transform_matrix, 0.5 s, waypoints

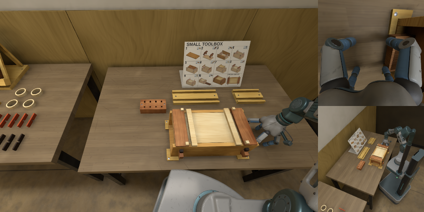R 500 -170 835, -9 21 -97, 38 91 17, 111, tips 0 -65 158, 65 0 158, 0 65 157, -65 0 157. Base. Head 22 54. Camera 8 191 1546, 54 22 -81, 37 -93 0
matrix: -0.921 0.380 -0.089 0.500 0.355 0.910 0.214 -0.170 0.162 0.166 -0.973 0.835; gripper: 0.111; thumb: 0.000 -0.065 0.158; index: 0.065 0.000 0.158; middle: 0.000 0.065 0.157; ring: -0.065 0.000 0.157
base: 0.000 0.000 0.000
head: 0.383 0.943

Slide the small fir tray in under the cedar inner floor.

matrix: -0.921 0.379 -0.091 0.498 0.353 0.910 0.217 -0.165 0.165 0.168 -0.972 0.835; gripper: 0.112; thumb: 0.000 -0.066 0.158; index: 0.066 0.000 0.158; middle: 0.000 0.066 0.157; ring: -0.066 0.000 0.157
